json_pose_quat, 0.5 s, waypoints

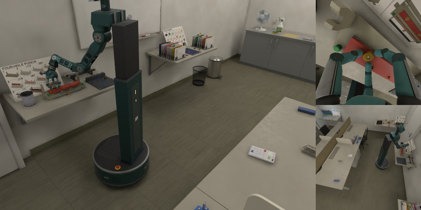R 568 84 74, 0 0 -100, -22 -98 0, 36, tips 0 -26 152, 23 13 152, -22 13 152. Base. Camera -907 1329 950, 32 -79 -52, -92 -39 2
{"arm": {"position": [0.568, 0.084, 0.074], "rotation": [0.002, 0.994, -0.111, 0.002], "gripper": 0.036, "thumb": [0.000, -0.026, 0.152], "index": [0.023, 0.013, 0.152], "middle": [-0.022, 0.013, 0.152]}, "base": [0.000, 0.000, 0.000]}

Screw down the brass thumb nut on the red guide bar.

{"arm": {"position": [0.570, 0.086, 0.074], "rotation": [0.001, 0.999, 0.047, -0.001], "middle": [-0.022, 0.013, 0.153]}}
